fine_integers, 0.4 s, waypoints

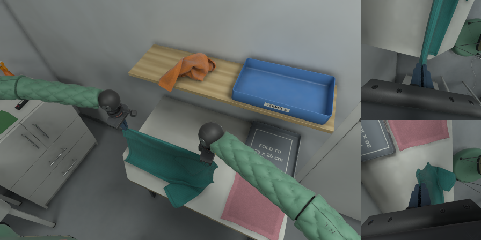R 600 -369 229, 6 -1 -100, -98 16 -7, 3. L 670 62 230, 7 -1 -100, -98 17 -7, 3. Base. Camera 170 -420 1072, 57 22 -79, 27 -96 -7
59967,-36884,22942,-20057,23619,-771,318,67041,6245,22999,-19984,23632,-760,338,0,0,0

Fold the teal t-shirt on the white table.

64633,-37676,19173,-20032,23584,-895,52,71710,5543,19144,-19972,23589,-867,23,0,-1,-1
